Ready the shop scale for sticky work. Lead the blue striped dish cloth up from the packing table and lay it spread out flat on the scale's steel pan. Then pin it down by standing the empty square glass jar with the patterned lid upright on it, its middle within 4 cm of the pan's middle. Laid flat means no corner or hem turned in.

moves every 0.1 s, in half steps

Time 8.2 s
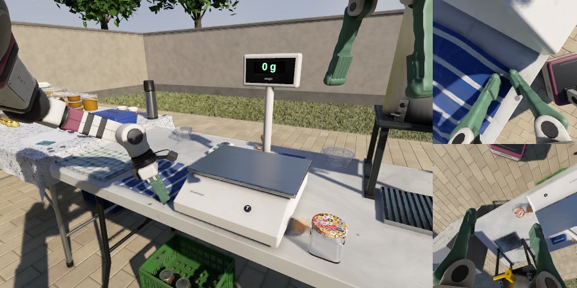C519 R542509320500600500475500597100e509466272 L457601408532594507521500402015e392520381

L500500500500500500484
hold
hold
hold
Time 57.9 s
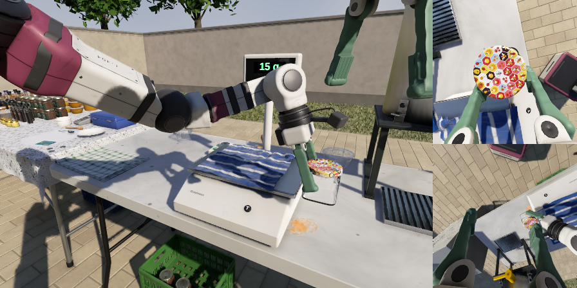C519 R543509320500600500475500597100e509466272 L550563364531593482451500413068e473523368

L447498592
L447500592
L446500589500498500500
L446500589
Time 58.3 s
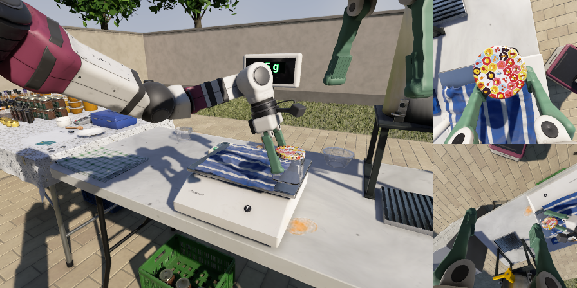C519 R542509320500600500474500597100e509466272 L536563386532593482452499412068e463520378

L448498590501498498500
L448500590
L447500588500498500500
L449500582
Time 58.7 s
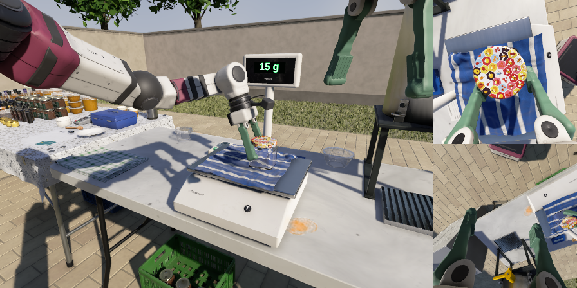C519 R542509320500600500475500597100e509466272 L524563406532593482453499412068e456515385

L463502562502498501500
L476506540
L488512521
L496516509
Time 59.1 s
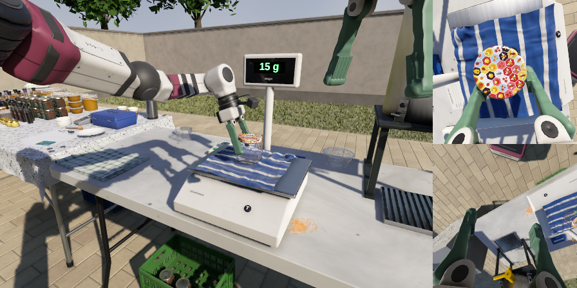C519 R542509320500600500475500597100e509466272 L518564416532593482453499411068e455511387

L499518502
L500516500
L498510499
hold
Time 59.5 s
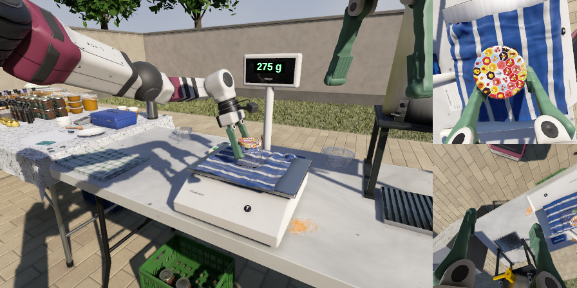C519 R542509320500600500475500597100e509466272 L518568417532593483453500412068e457511387

L498502499500498500500
hold
hold
L501504498500500500532
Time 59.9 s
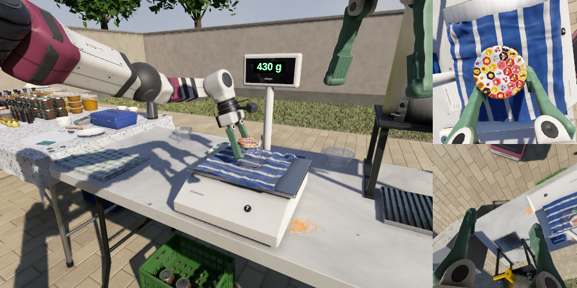C519 R542509320500600500475500597100e509466272 L518568417533593483454500411068e456511387

hold
L500504500
hold
hold
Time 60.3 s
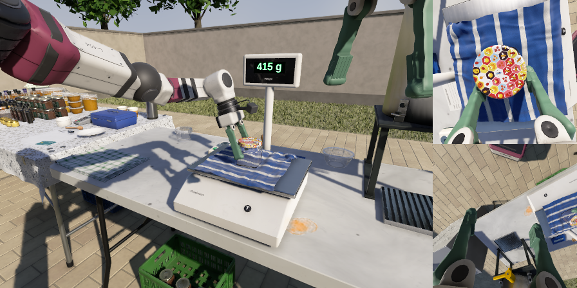C519 R542509320500600500474500597100e509466272 L518568417533593483454500411072e456511387

hold
hold
hold
hold
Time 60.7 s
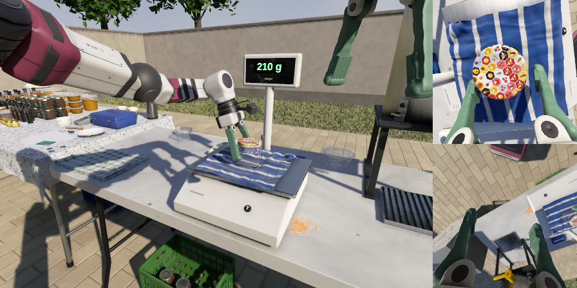C519 R542509320500600500474500597100e509466272 L518569417533593483454500411100e456511387

hold
hold
hold
L488488506
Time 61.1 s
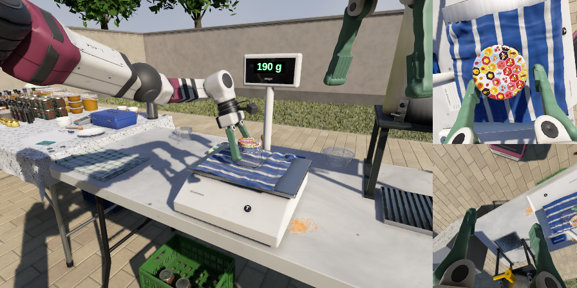C519 R542509320500600500474500597100e509466272 L518569417533593483454500411100e456511387

L477476511
L465462517
L457450519499500497500
L454436522497500496500
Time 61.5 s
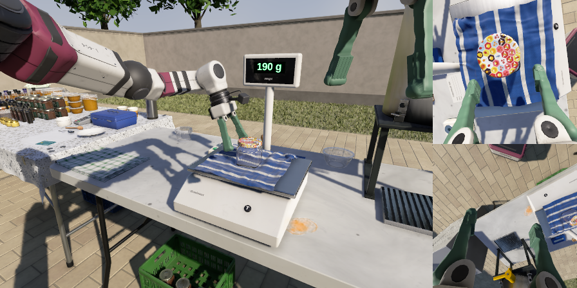C519 R542509320500600500475500597100e509466272 L512560421534593483454501411100e448510390

L458426522495500496500
L471440515496502494500
L480462508
L492482503498500499500
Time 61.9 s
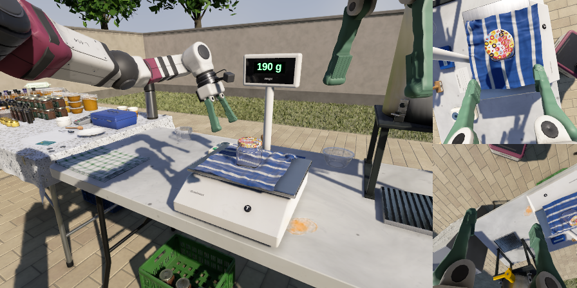C519 R542509320500600500474500597100e509466272 L504548424537591481454500411100e441504394

hold
hold
L500500500
hold
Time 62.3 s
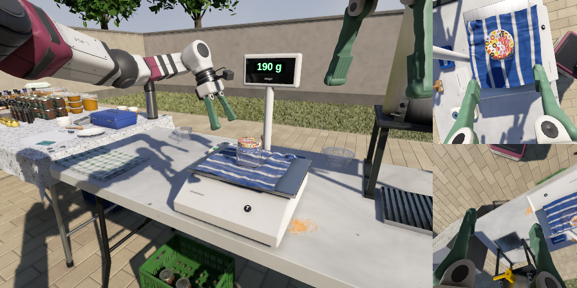C519 R542509320500600500475500597100e509466272 L504547424537591480454500411100e441504394

hold
hold
hold
hold
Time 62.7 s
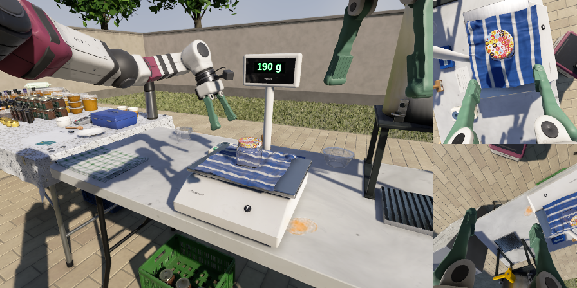C519 R542509320500600500475500597100e509466272 L504547424537591481454500411100e441504394

hold
hold
hold
hold
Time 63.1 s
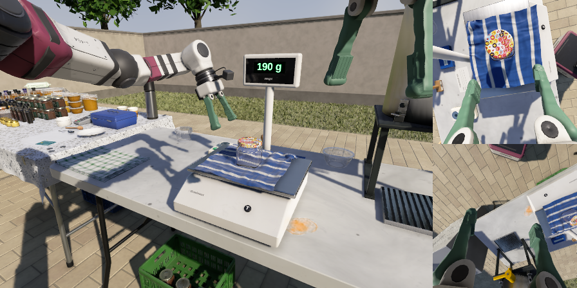C519 R542509320500600500475500597100e509466272 L504547424537591481454500411100e441504394

done
